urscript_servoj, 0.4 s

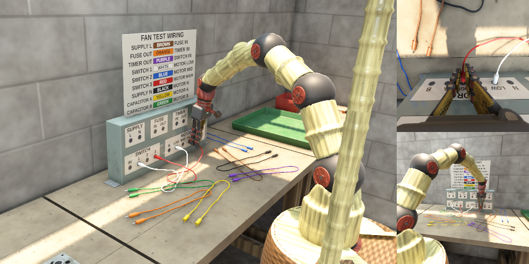R joints 26 35 22 64 5 50 -30, 722 -309 72, 16 0 -99, -3 100 0, 10. Torso joints 129. Base. Camera -177 928 681, 55 -76 -35, -80 -60 4
servoj([0.4472, 0.6069, 0.3900, 1.1237, 0.0952, 0.8743, -0.5303])
rq_move(235)
set_torso([0.129])
set_base([0.000, 0.000, 0.0000])

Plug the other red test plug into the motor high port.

servoj([0.4422, 0.6308, 0.3758, 1.0913, 0.1025, 0.8781, -0.5290])
rq_move(255)
set_base([0.000, 0.000, 0.0001])
